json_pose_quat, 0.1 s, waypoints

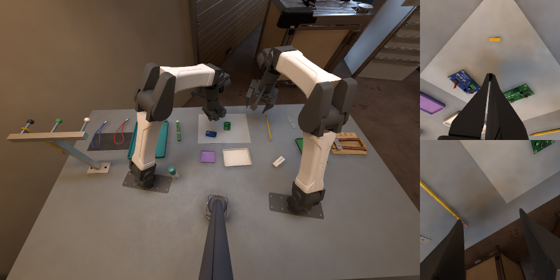R 442 -122 109, 16 5 -99, 23 97 9, 75. L 403 88 46, -15 -14 -98, 70 -71 -1, 4. Camera -91 11 631, 53 8 -84, 15 -99 0
{"right": {"position": [0.442, -0.122, 0.109], "rotation": [0.076, 0.120, 0.989, 0.036], "gripper": 0.075}, "left": {"position": [0.403, 0.088, 0.046], "rotation": [0.035, 0.921, 0.376, -0.097], "gripper": 0.004}}

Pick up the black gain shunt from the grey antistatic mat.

{"right": {"position": [0.441, -0.122, 0.110], "rotation": [0.073, 0.116, 0.990, 0.035]}, "left": {"position": [0.413, 0.089, 0.066], "rotation": [0.057, 0.893, 0.436, -0.097], "gripper": 0.000}}
